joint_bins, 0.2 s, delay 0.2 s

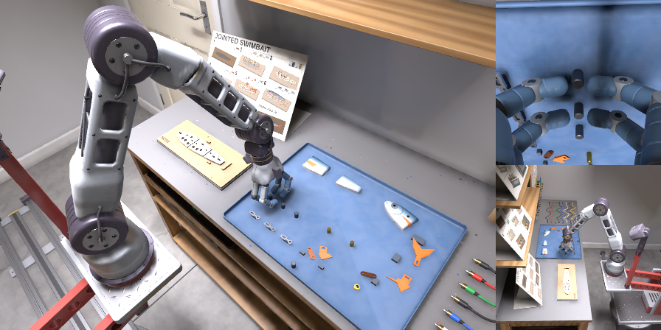R joints 18 22 125 -26 31 5, 728 -192 22, 0 -24 -97, 100 0 0, 17, tips 19 -17 131, 18 16 131, -18 16 131, -18 -17 131. Torso joints 303. Base. Camera 290 -616 806, 44 54 -72, 70 -71 -9

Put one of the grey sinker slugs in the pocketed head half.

128 128 128 128 128 128 8 128 129 128 128 126 128 128 126 128 128 130 128 128 128 128 128
